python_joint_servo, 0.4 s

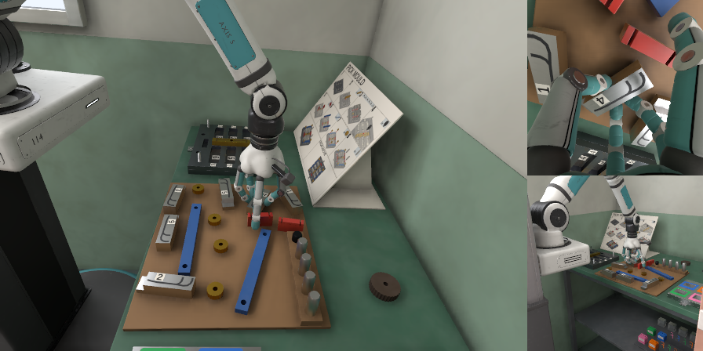R joints -9 40 106 -1 34 -154, 572 76 32, 0 -1 -100, -96 29 0, 25, tips 0 -21 146, 89 -29 145, 11 17 145, -11 17 146, -90 -29 145. Torso joints 707. Base. Camera 601 -517 502, -3 83 -56, 99 9 8
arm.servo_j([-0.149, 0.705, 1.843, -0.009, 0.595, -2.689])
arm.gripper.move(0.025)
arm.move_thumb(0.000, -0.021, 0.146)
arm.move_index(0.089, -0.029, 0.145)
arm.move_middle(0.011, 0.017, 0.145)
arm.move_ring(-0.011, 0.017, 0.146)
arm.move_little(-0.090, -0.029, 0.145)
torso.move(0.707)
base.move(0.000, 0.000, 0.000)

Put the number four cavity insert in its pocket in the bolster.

arm.servo_j([-0.146, 0.657, 1.856, 0.002, 0.626, -2.623])
arm.gripper.move(0.010)
arm.move_thumb(0.000, 0.002, 0.132)
arm.move_middle(0.004, -0.002, 0.135)
arm.move_ring(-0.002, -0.002, 0.134)
arm.move_little(-0.089, -0.029, 0.145)
